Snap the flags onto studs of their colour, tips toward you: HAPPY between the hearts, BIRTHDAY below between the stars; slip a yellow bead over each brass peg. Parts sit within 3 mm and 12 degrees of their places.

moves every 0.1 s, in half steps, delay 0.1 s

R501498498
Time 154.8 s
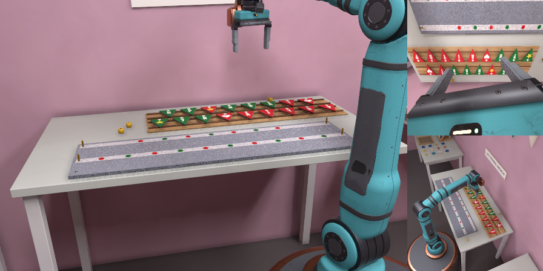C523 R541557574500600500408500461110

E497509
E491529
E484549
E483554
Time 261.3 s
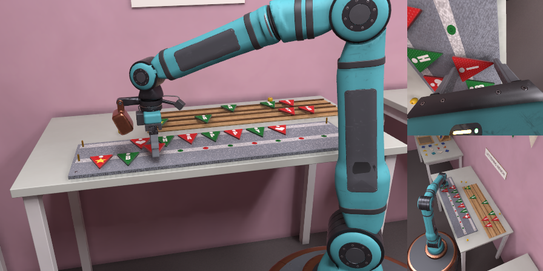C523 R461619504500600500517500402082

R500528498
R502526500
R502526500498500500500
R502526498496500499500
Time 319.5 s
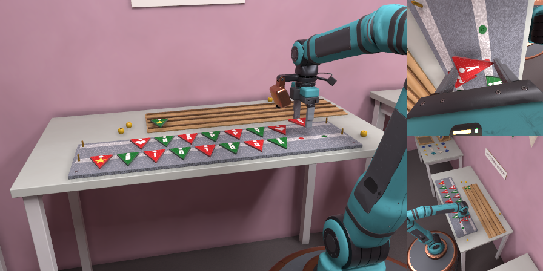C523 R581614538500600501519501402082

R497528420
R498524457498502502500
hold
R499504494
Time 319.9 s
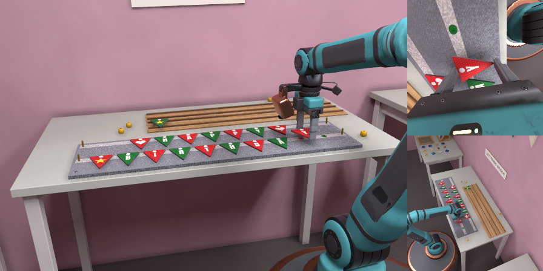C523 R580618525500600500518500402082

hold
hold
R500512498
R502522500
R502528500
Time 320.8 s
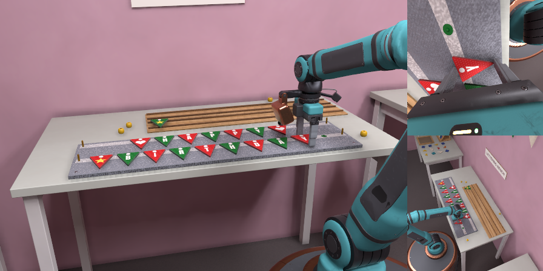C523 R580624525500600500517500402082

R500520498
R500508498498500500500
R500498498500500500500
R500494498
hold
R500494498502500500500
hold
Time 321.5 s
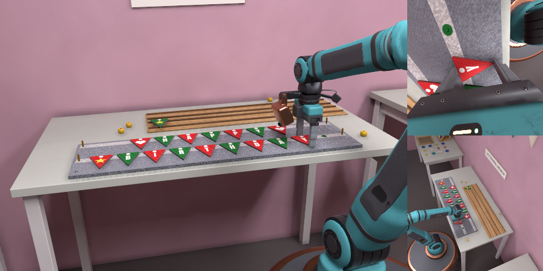C523 R581624525500600500517500402082

hold
hold
R500498498500500500500
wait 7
R500498498500500500511
hold
hold
hold
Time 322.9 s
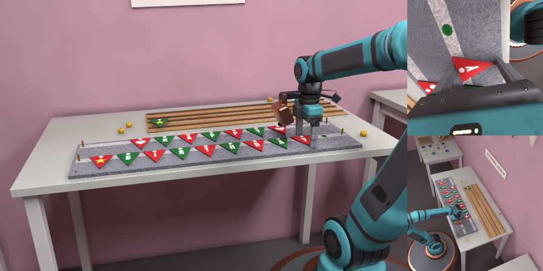C523 R581624525500600500517500402093

R500494500
R498474500
R489456504502500500500
R458444517
R425448532
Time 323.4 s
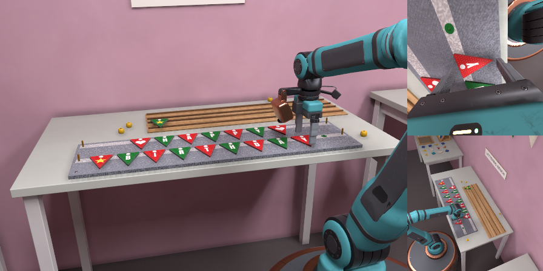C523 R578618526500600500517500402093

R395464544
R377480552
R369492554
R367498554
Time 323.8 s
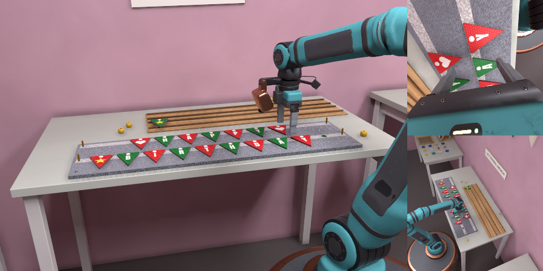C523 R560614534500600500517500402093

R365500553500502502500
R365500553
R365500554
R365500554
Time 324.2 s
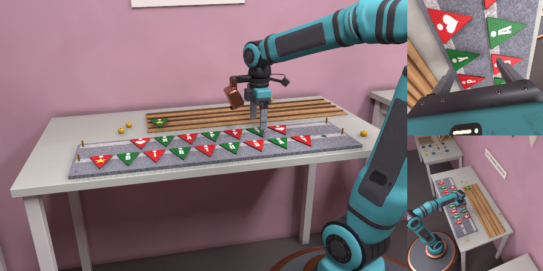C523 R541614541500600500517500401093

R365500555
R365500555
R365500555
R365500555
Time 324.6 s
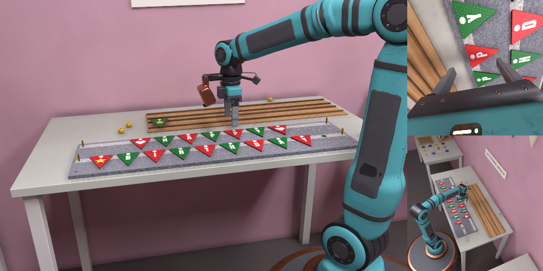C523 R516614552500600500516500401093

R367500555
R367498555500502500500
R367498555
R367498555
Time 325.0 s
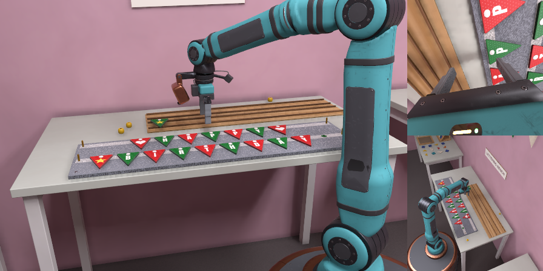C523 R497614560501600500516500401093

R368500554
R368500554
R370500553
R377502552
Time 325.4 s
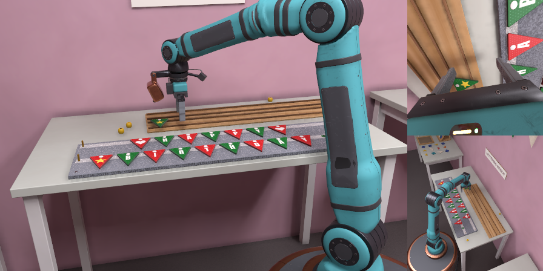C523 R472614570501600500515500401093

R396508543
R424510533
R457508518
hold
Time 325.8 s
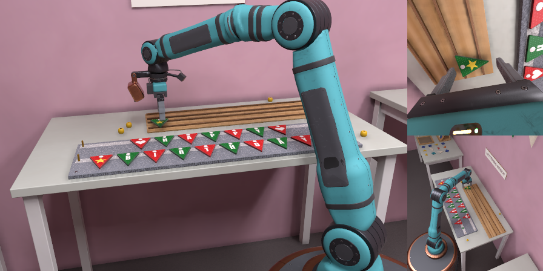C523 R458616576501600500515500401093

hold
R500498500
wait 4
R504496501
hold
hold
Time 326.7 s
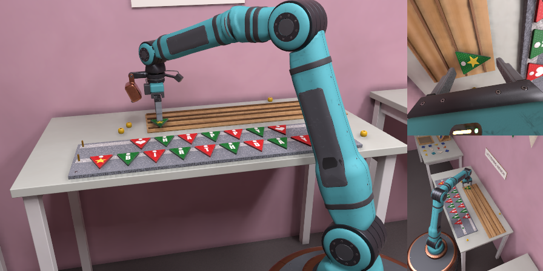C523 R457616576500600500516500401093

R504496499
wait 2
R502500498
R502514498500502500500
R502532500
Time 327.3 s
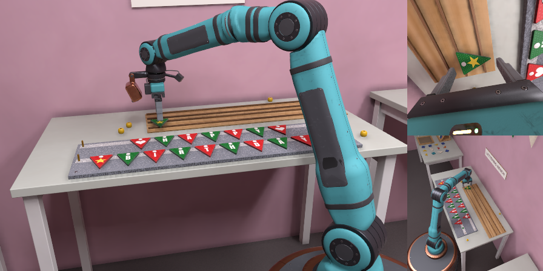C523 R457616576500600500516500401093

R502540500
R502536500
R502522498
hold
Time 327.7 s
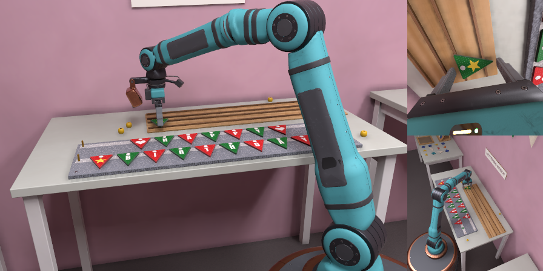C523 R457622577501600500515500401093

hold
R502498498500500502460
R502498498500500502460
R502498498500500500460
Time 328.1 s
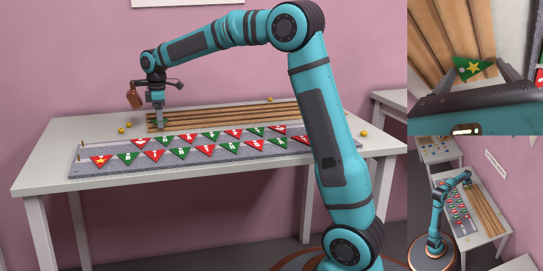C523 R457623576500600500515500401083

R502496498500500500490
R502494498500500500490
R504478499500500500490
R510458498
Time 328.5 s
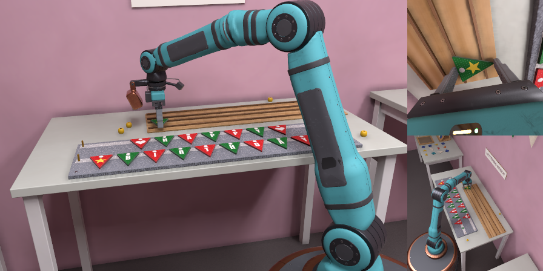C523 R457623576500600500515500401082

R538446487
R572444476
R606458465
R623474460
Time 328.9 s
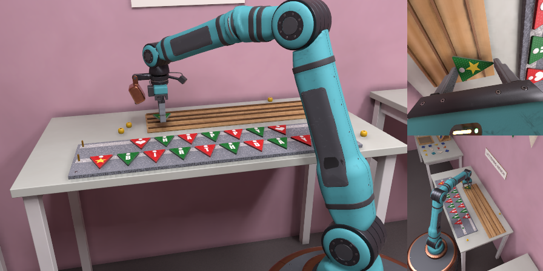C523 R464616574500600500515500401082

R632488457500498500500
R634496453
R634498453
R635498454
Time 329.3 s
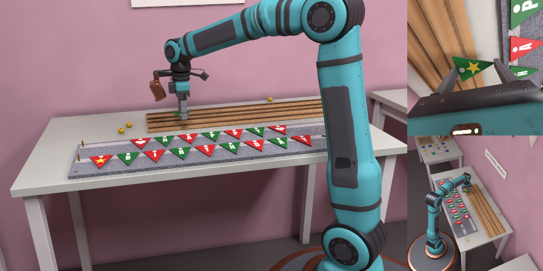C523 R482614568500600500515500401082

R635496454
R635496454
R637498453
R635498452
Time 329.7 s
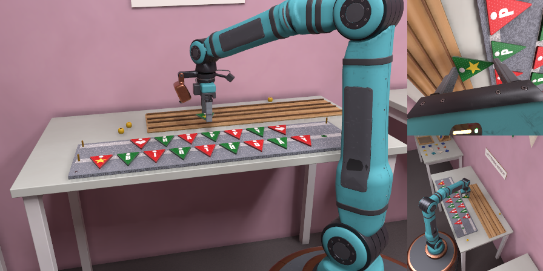C523 R504614561500600500516500401082

R635498454
R635498454
R635498454
R635498454
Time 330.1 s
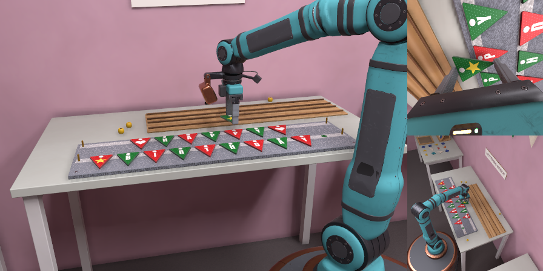C523 R529614553500600500516500401082

R635498454500498498500
R633498454
R633498454
R633498453
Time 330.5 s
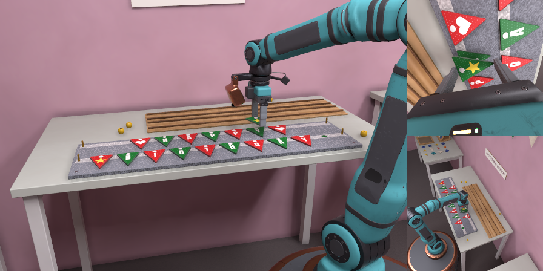C523 R548614546500600500516500401082

R634496453
R634496453
R634498453
R633498455
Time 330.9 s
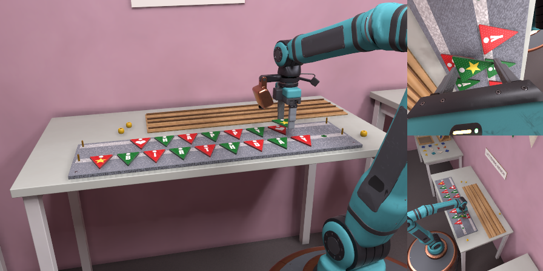C523 R570614539499600500517500401082

R633502455500498498500
R627506456
R603520465
R573526476
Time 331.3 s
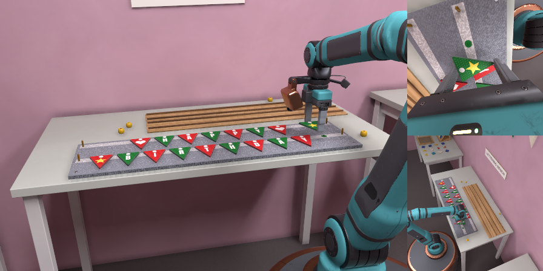C523 R594615531499600500517500402082

R541524487
R519512495
hold
hold
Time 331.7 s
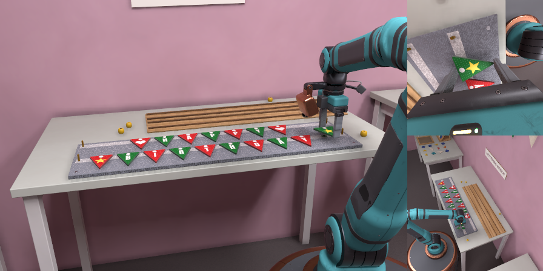C523 R600618528500600500517500402082

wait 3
R500500500
hold
hold
R500512500
R500522500
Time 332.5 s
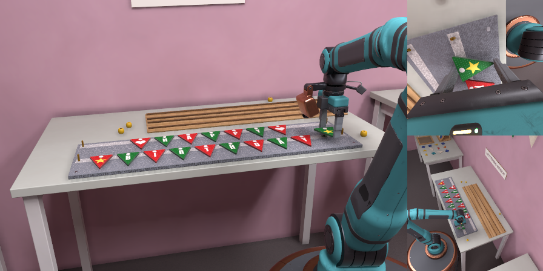C523 R600619529500600500517500402082

R500528500
R500526500
R500526500498500500500
R500528498496500499500
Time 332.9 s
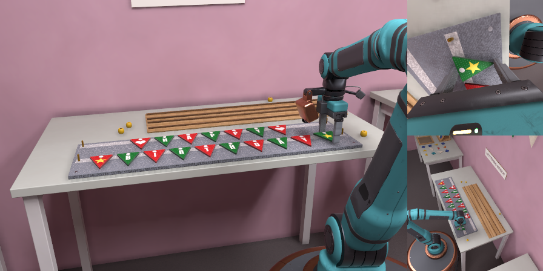C523 R600623529500600500517500402082

R500524500
R500520500
R500508500498500502500
R500498500502500502500
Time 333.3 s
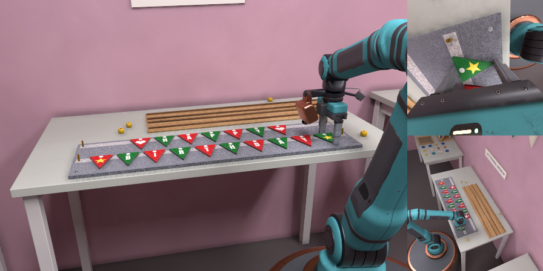C523 R600624529501600499517499402082

R500496500
hold
hold
R500496500502500500511
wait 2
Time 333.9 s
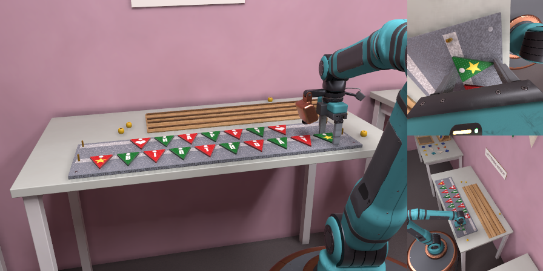C523 R600624529500600500517499402093

hold
R500494498
R502478500
R508460501
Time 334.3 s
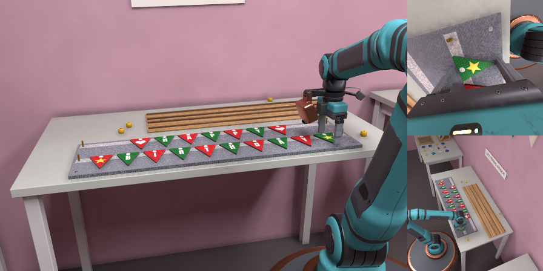C523 R600623529500600500517500402093

R536450512
R569448524500500500460
R600462534500500500460
R619478541500500500460
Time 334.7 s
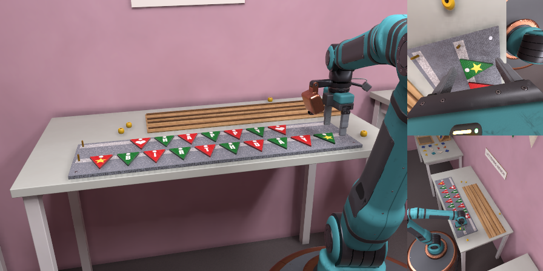C523 R607616531500600500518500402078

R626494543500500500469
R626504543
R605516535
R581522527
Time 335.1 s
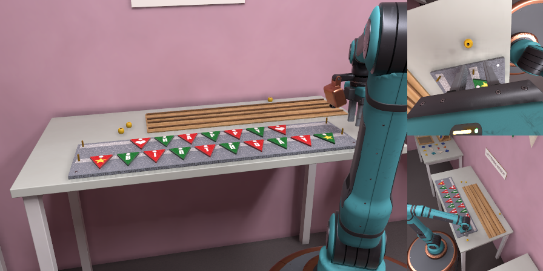C523 R628615539499600500518500402036

R548518515
hold
hold
R502500498
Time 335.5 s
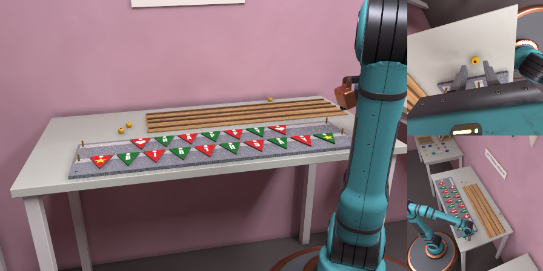C523 R634617541499600500518500402036

hold
hold
R500520500
R500540500
R500550500
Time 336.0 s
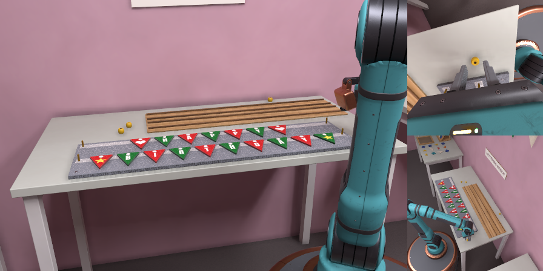C523 R635620541500600500518500402036

R500546498
R500528498
hold
R500504498
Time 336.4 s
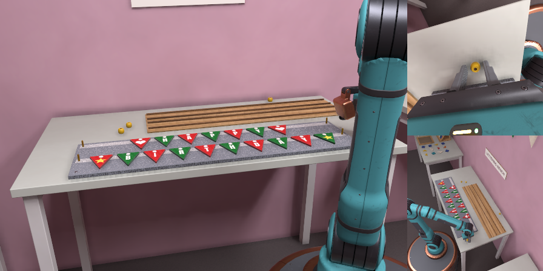C523 R635626541500600500518500402036

R500500498500500500464
hold
hold
hold
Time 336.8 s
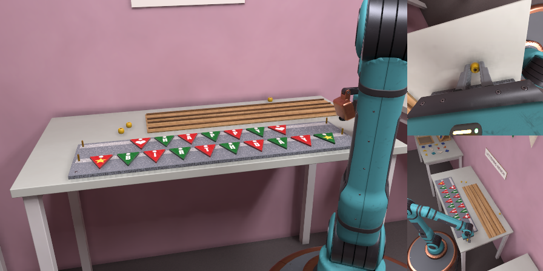C523 R635626541500600500518500402019

R500496498
R500480498
R498460500
R482436497
R462426495
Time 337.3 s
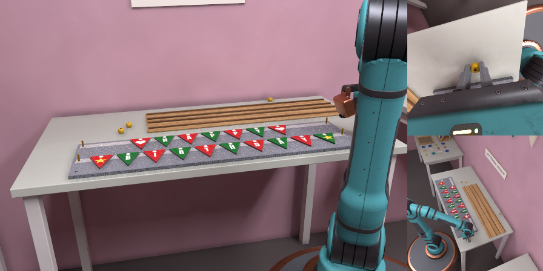C523 R634623541500600500518500402019

R431438490
R409462488
R409486488
R424500491
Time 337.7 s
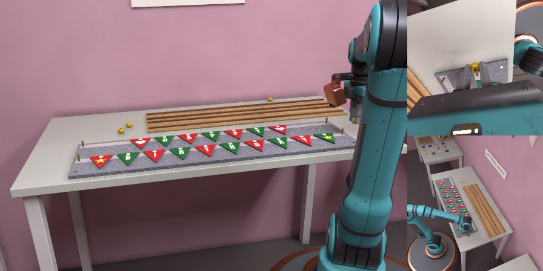C523 R623614540501600500518500402019

R452504494
hold
hold
hold
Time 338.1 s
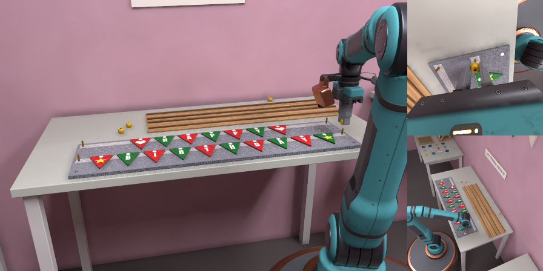C523 R615614539500600500518500402019

hold
R500508498
R500518498
R500524498
R500524498
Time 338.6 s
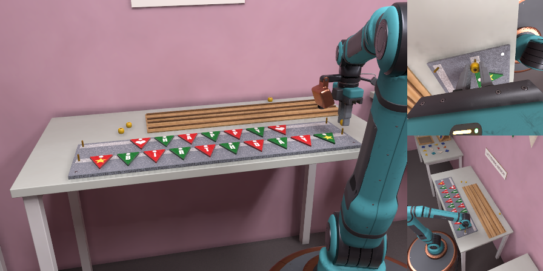C523 R615616539500600500518500402019

R500526498
R500528498
R500528498
R500524500
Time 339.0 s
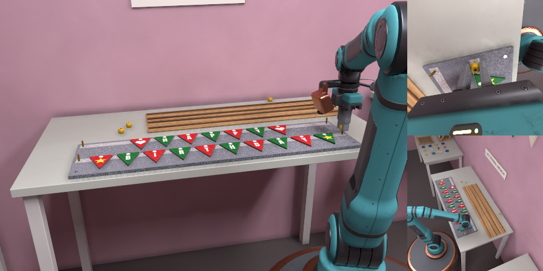C523 R615620539500600500518500402019

hold
hold
hold
R500500498
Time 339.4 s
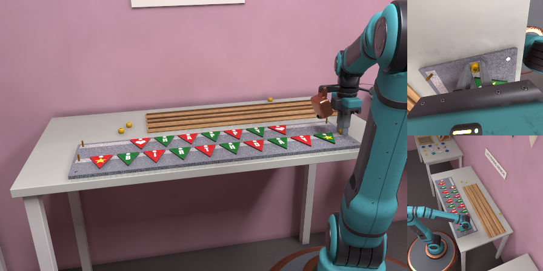C523 R615623539500600500518500402019

hold
hold
R500500498500500500516
hold
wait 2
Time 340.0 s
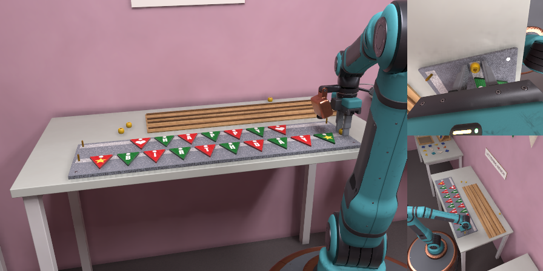C523 R615624539500600500518500402035

R500486498
R500468498
R495452515
R484446546502500500500
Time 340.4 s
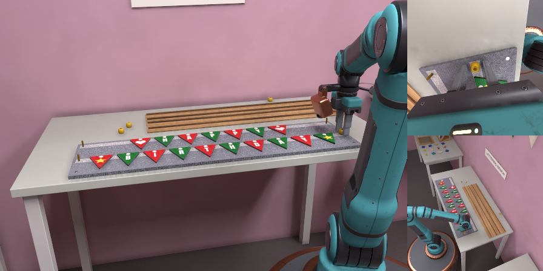C523 R615622539500600500518500402035

R469452582
R459470606504500501500
R454484620
R451494625504500501500
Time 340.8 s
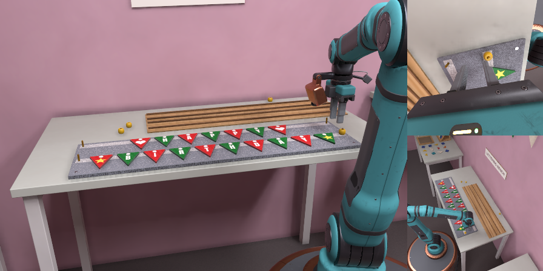C523 R611614550500600501518501402035

R451496629504500501500
R449498629
R449498629506500503500
R449498629
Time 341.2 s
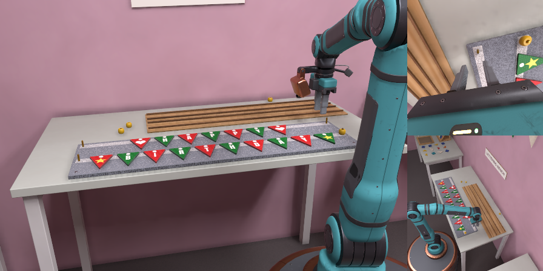C523 R603614571500600502517502402035

R449498629506500501500
R451498627
R451498627504500501500
R451498627506500501500
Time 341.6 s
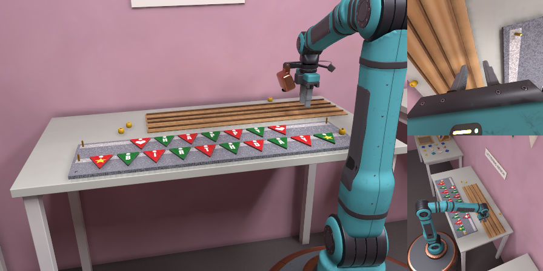C523 R595614592500600504517504402035

R449498629
R449498629506500501500
R449498627
R449498627504500501500
